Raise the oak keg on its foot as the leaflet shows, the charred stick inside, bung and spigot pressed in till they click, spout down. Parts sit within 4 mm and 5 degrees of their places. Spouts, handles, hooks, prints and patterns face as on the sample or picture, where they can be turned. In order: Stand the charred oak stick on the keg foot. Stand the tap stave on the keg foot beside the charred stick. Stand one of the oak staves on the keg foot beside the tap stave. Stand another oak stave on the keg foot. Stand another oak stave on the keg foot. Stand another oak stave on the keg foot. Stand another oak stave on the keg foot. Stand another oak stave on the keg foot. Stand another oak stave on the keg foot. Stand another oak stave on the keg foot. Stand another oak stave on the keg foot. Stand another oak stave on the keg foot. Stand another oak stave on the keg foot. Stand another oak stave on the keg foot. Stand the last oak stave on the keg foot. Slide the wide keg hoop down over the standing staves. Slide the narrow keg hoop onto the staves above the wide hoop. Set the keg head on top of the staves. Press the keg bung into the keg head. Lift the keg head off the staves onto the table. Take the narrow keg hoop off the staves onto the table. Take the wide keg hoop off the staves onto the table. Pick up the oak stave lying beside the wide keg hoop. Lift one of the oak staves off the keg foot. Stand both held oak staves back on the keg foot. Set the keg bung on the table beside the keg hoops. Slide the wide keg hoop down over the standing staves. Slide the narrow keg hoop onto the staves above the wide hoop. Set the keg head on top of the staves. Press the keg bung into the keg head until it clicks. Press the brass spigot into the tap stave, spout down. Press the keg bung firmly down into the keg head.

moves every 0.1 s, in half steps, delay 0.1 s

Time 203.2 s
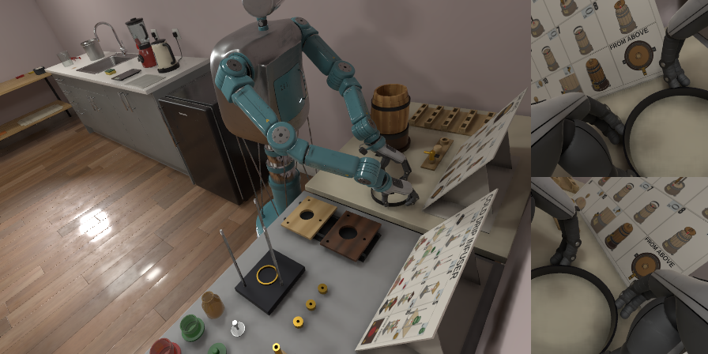C537 R575697447502598520599500489042t508520623i522580625m506574623e488627466 L581697478494598481404500527044t508483623i523423625m506426625e553623562

R505468520t508507500i501490499m500496501 L492462484t508498501i501500500m500499500
R505460520t508502501i501492499m500498501 L493454486t509497501m500499500
R505456520t508500501i501494499m500501501 L493448486t511495501
R505458520t509499501i501496500m500502501 L493452486m500499500
R505466520t509498501i501497500m500503501 L493458486t513494501
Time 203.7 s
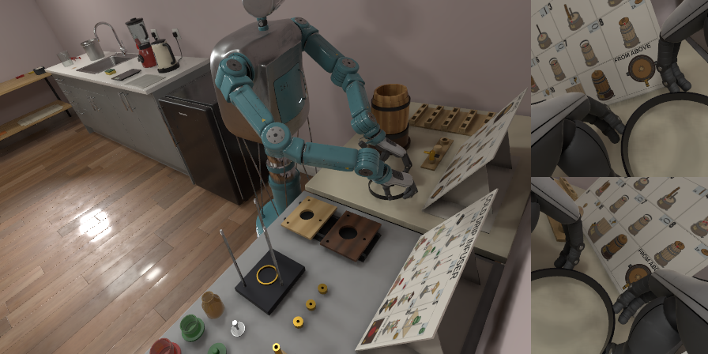C537 R575686448502598519599500489034t506523623i522574625m506570624e483624461 L581687477495598481404500527052t502490623i523421625m506424625e559620564

R504478518t509498501i501498500 L493468486
R505486520t509498501i501499500 L494478487
Rm500501500 Li501501500
Ri501499500m500501500
R504500516t511501501
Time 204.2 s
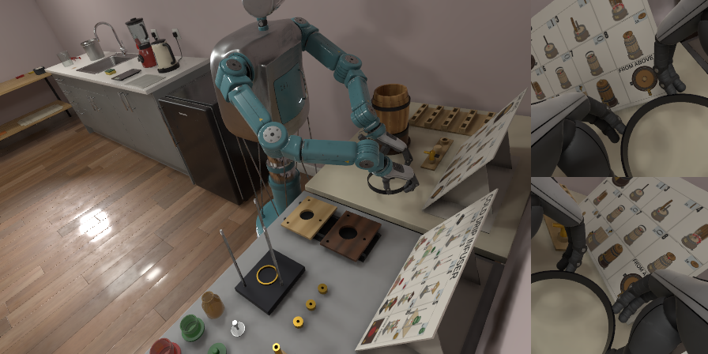C537 R575683448502598520599500490041t504518623i522575625m506572625e482623460 L581683477494598481404500528054t501491623i524421625m506424625e560618564

Ri501499500m500501500
L495492489
R504494518 L496486491
R506488521 L497480495e509486500
R506474526503502501500 L498468501
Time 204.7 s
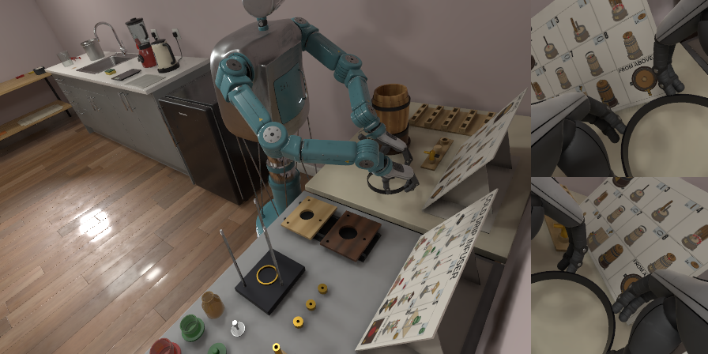C537 R575682449502598520600500490043t504517623i523575625m506573625e482623459 L581683477494598481404500528054t501491623i524421625m506424625e562617565

R507462532 L501456506498500501500
R510446538502504499500 L504438512498502501500
R510434542 L506426517
R510422547503504501500 L506416521496502500500
R511416550503504501500t511502501 L507412523496504502500e545460531
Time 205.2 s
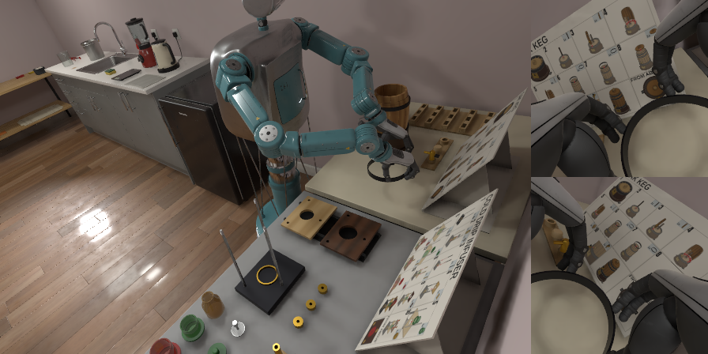C537 R576669454503598519599500488043t504517623i523575625m506573625e480619456 L583669482494598481405500530053t501491623i524421625m506424625e573612572

R512414552503506501500 L508408525498504501500e541454529
R512412552 L508406525498502501500e536454527
R512412552504504498500 L509406527498502501500e532456529
R512414552504504498500 L509408527498504501500e528458529
R512422556503506501500 L511416530498504501500e527462531
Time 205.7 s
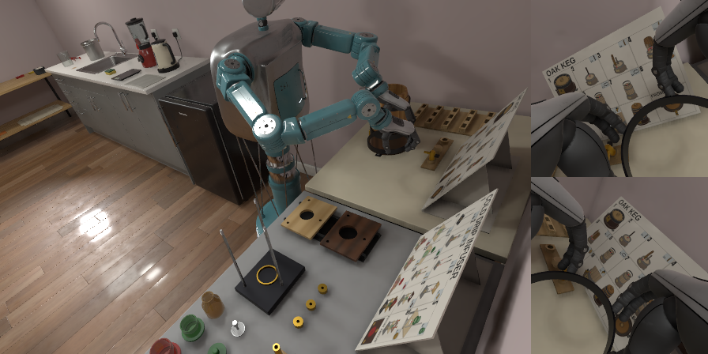C537 R579646464504598519599500484044t503516623i523575625m506573625e482611454 L586647491493598481406500534053t501491623i524421625m506424625e583601582

R515430562503506501500 L511426537498504501500e526468539
R517444570502506499500 L515440544498504501500e525474546
R519456578502508499500 L517452552498506501500e525478555
R518472587503510501500 L519468562498508501500e526486565
R522484594502510499500 L522482567498508501500
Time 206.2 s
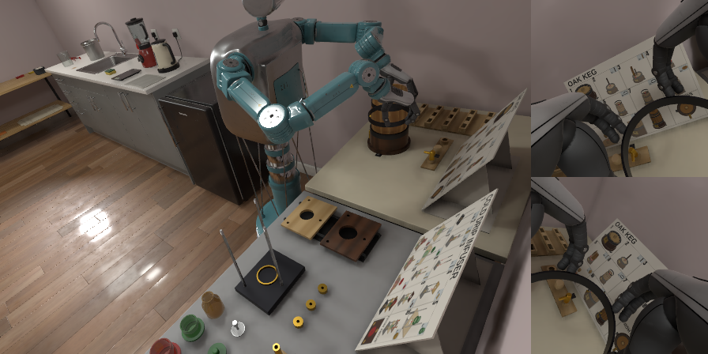C537 R582632478504598519597500477044t503516623i523575625m506573625e490606456 L591632504492598482408500540053t501491623i524421625m506424625e590595596

R522494598502510499500e544498530 L525490573498510501500
R523496600504512498500e548496534 L526494574498510501500
R521498601504512498500 L524496575498510501500
R522500603502510499500 L524498575498510501500
R524500602502510499500 L524498575498510501500
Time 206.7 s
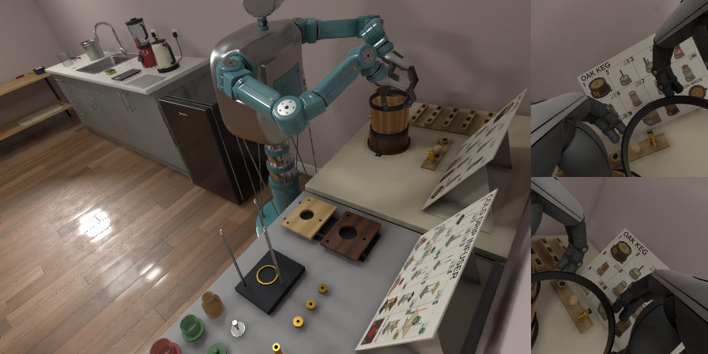C537 R587631500506598519595500468044t503516623i523575625m506573625e501606465 L599631525490598483413500549053t501491623i524421625m506424625e593595620

R523498600502512499500 L523498573498510501500
R520498595502512499500 L521498570498508501500e487490582
R519498589502510499500 L518498563498508501500
R517498574502508499500 L513498549498506501500
R512500561502506499500 L509498536498506501500
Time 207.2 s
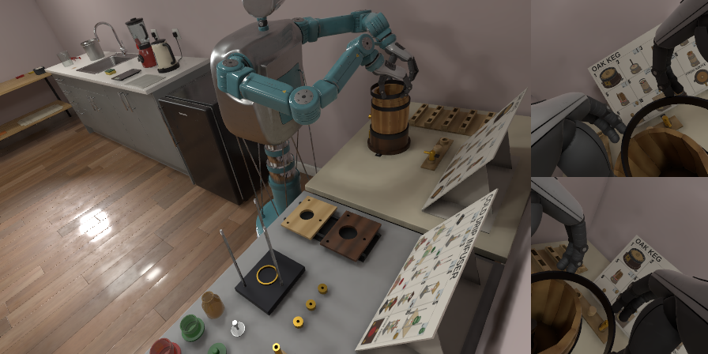C537 R592631521508598518591500459044t503516623i523575625m506573625e513606478 L606631545489598484417500556053t501491623i524421625m506424625e590594642

R509498545 L504498522
R507498532502502499500 L501496511
R504498522502502499500 L496496500498500501500
L493498495
hold
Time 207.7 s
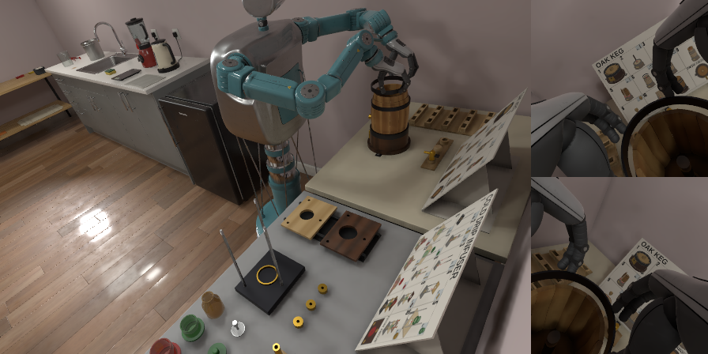C537 R594631527508598518590500457044t503515623i523575625m506573625e515606482 L608631551488598484419500559053t501491623i524421625m506424625e588594646

hold
R505502511500500500500 L496502488496498502500
R509506509 L498508487496498504500
R511510508501500502500 L500512487
R507512510 L498512487
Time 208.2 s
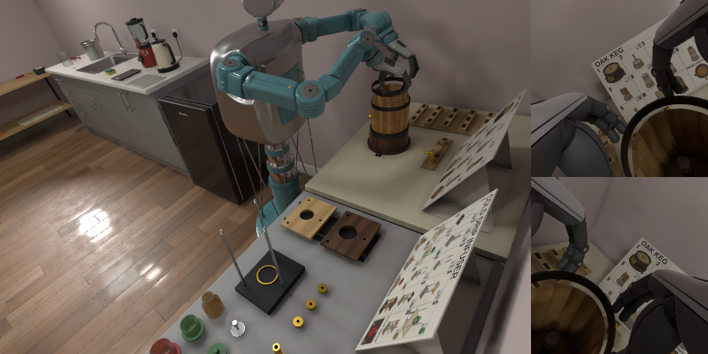C537 R595632526507598517590501457044t503515623i523575625m506573625e515606482 L609633551487598483419499559053t501491623i524421625m506424625e588594646

R506512513 L495512485
R508512516 L491512482
R509512518 L488512481
R510512520 L488510479
R508516521 L488514479496500502500
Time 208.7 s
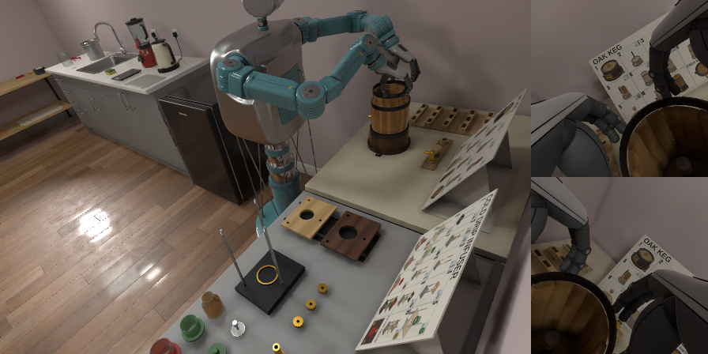C537 R596636526507598516590501457047t499513622i523576625m506573625e516607483 L609636549487598483419499559055t498492622i524421625m506424625e588596645

R509518522 L488518481
R507518523 L487518482
R505518520e503502510 L485518483
R504516518 L488518484
R504514516 L488516486
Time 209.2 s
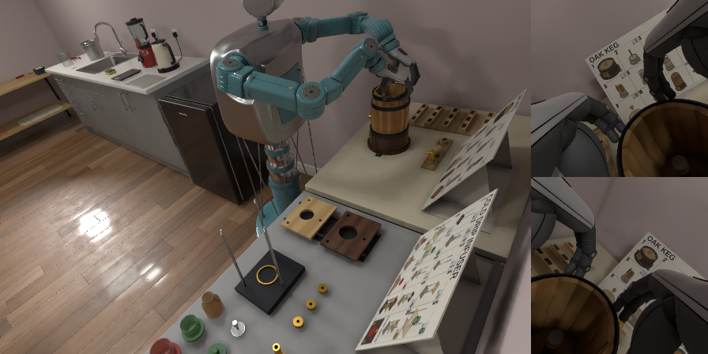C537 R597639527506598516590501457049t497512621i523577626m506573625e516607484 L609640549487598483419499559057t494493621i524419625m506424625e588597644

R502516517 L488514486
R502514517 L488512486
R504514516 L488512486
R504512518 L488512486
hold
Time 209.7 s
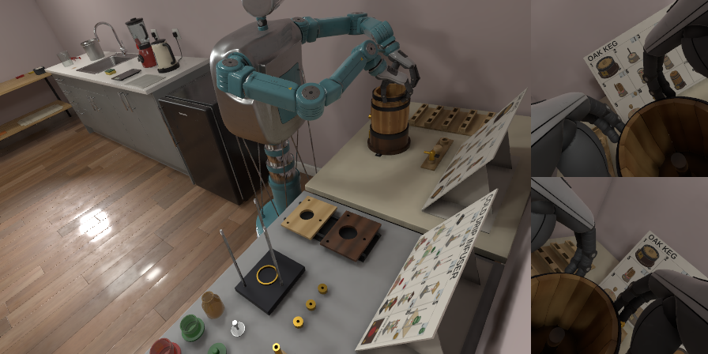C537 R597641527507598517590501457048t497512621i523577626m506573625e515608484 L609641548487598483419499559057t494493621i524419625m506424625e588598644

hold
hold
R495504503t517505503i500498500m500502501 L496502500t519491503i500502500m500499500
R485500487t517501503i501503500m500507501 L504498513t519495503i500498500m500494500
R480496474t515495503i500509500m500513501 L513496527t517500503i500494500m500490500
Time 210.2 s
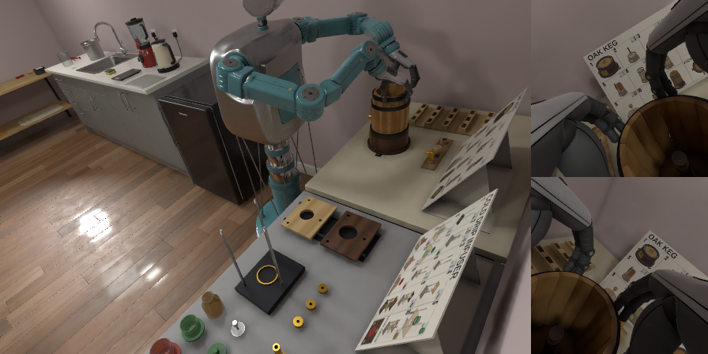C537 R595641526507598517591501458048t503514623i523577626m506575626e514609482 L610641550486597483420499559055t501490622i524420625m506422625e588598646

R477492467t512491502i500511500m500513500 L517492534t514504502i500492500m500490500
R479486466t508491501 L518484536t510505501m500493500
R484482472t503496500 L516480528t504503500
R492486484 L510486515t501501500
Lt499500500
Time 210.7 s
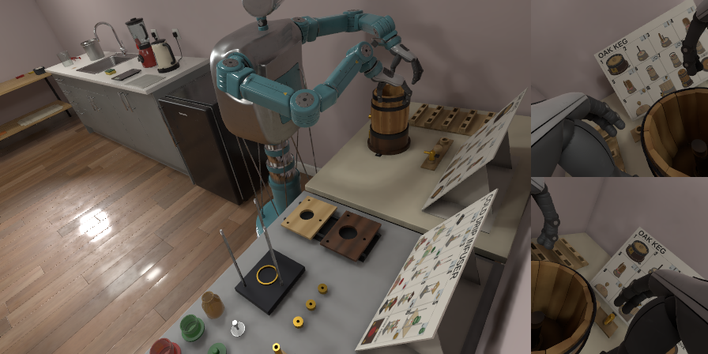C537 R591637519507598518590501457068t516505625i524588626m506588626e510609476 L614638557486597482419500559068t516495624i524412625m506412625e585595652

Rt499500500
L500500500
R499500498 L499502503t500501500i500499500m500499500
R492498488498498501500 L501512511502494499500
R483496475496496502500 L501528524504488498500
R466492450495492503500e469492455 L503552546507478496500
R452488430492488502500e452488439 L504570563508468494500
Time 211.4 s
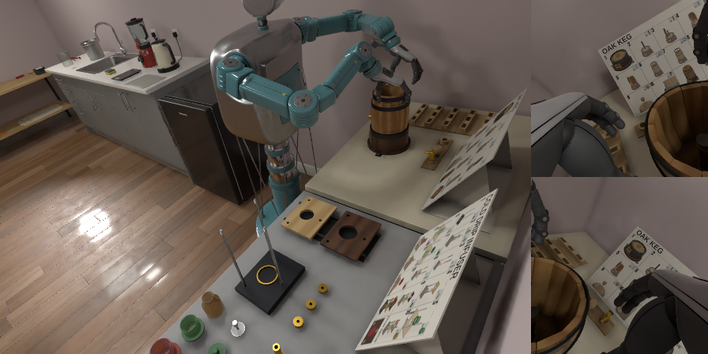C537 R588637515506599516591501459068t515505625i524588626m506588626e506608471 L614642561488598483415499553069t515495624i524411625m507411625e583596656

R443486417490486503500 L503582574511462495500
R440486411489484505500 L503588579513460496500
R440490411489484505500 L503590579513460496500e486512516
R442494415488484504500 L505590578513460496500
R446506422490486503500 L505588573513462498500
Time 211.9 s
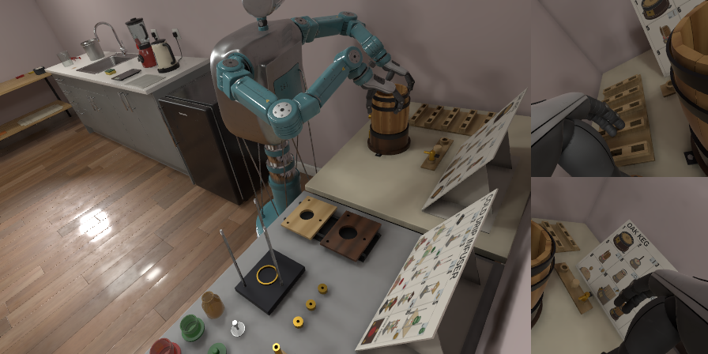C537 R573633492502600507596500472068t515505625i524588626m506588626e488606454 L616664581498600491402500521069t515495624i524411625m507411625e578600662

R455520431490488503500 L504588567513466498500
R464528446493490504500 L504578554511472499500
R473530460495494503500 L504564540506478499500
R483526475498496501500 L503544528504486500500
R491520487 L501526515503492501500
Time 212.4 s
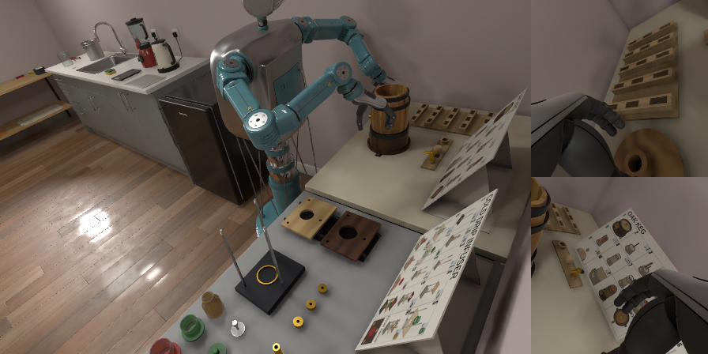C537 R563639477500600500598500480068t515505625i524588626m506588626e474607449 L617684596500600499400500495069t515495624i524411625m507411625e577606661

R497510495 L500512504
R500504500498500501500
L500500500
hold
R500500500 L500500500t500496500i500503500m500503500
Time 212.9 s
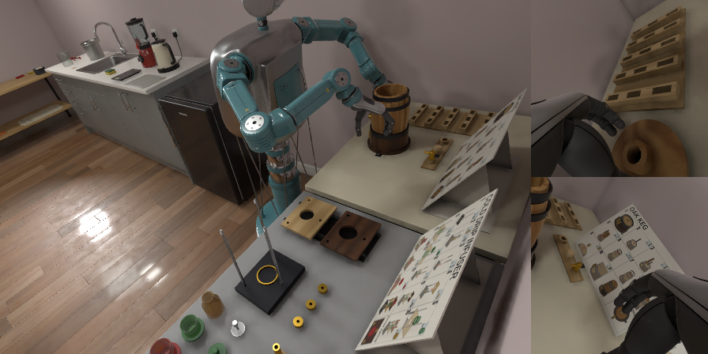C537 R562641476500600499598500481068t515505625i524588626m506588626e473608449 L617687598500600500400500492069t515495624i524411625m507411625e577607661

L500506500t500491500i500508500m500508500
L500514500t500494500i500502500m500503500
L500524500t501475497i499512499m500512498
L500530500t500497500i500503500m500503500
L500528500t499499500i500505500m500505500
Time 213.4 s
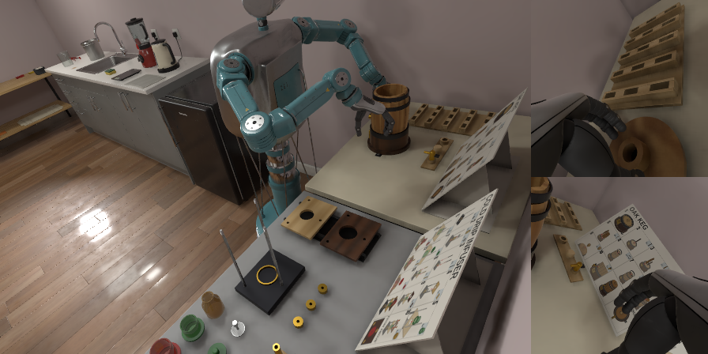C537 R562641476500600500598500481068t515505625i524588626m506588626e473608449 L617691598500600500400500493041t516478623i523422625m506422624e577609660

L500518500t499507501m500500501
L500508500
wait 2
Lt500497500i500503500m500502500
Lt500495500i500505500m500505500
Lt500495500i500505500
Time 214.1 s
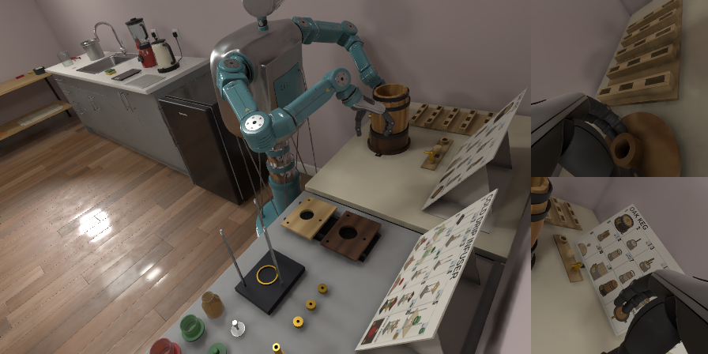C537 R562641476500600500598500481068t515505625i524588626m506588626e473608449 L617693597500600500400500493044t515483624i524424625m506423625e577610659

Lt500495500i500505500m500505500
Lt500496500i500505500m500505500
Lt500496500i500505500m500505500
Lt500501500i500501500m500505500
Lt500496499i500501499m500501499
Lt501490498i499504499m500502499
Lt501484496i499507498m500504498
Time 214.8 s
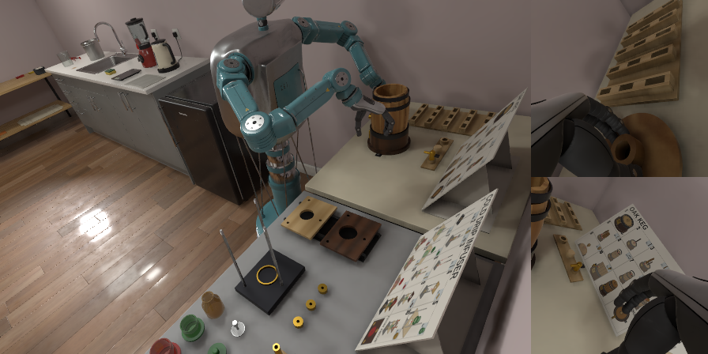C537 R562641476500600500598500481068t515505625i524588626m506588626e473608449 L617693597500600500400500493034t515479624i524430625m506430625e577610659

Lt501485497i499507499m500505498
Li499508499m500507498
L500500500
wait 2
L500492500
L500478500
